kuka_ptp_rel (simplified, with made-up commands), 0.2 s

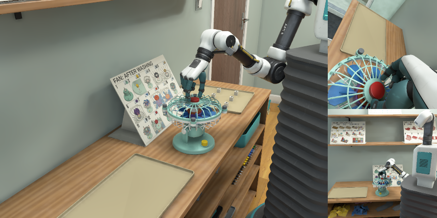R joints 14 3 112 10 -89 -8, 487 -221 207, 0 0 -100, 98 21 0, 26, tips 16 18 124, 15 76 126, 7 43 73, -10 41 63, -22 40 58. Torso joints 455. Base. Camera 1081 652 627, -43 -81 -41, -88 48 -2

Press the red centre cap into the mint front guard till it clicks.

PTP_REL {A1 0.45, A2 0.24, A3 0.65, A4 0.23, A5 -1.07, A6 0.26}
SET_middle({middle_x -1.0, middle_y -0.1, middle_z 0.8})
SET_ring({ring_x 0.1, ring_y -0.1, ring_z 1.6})
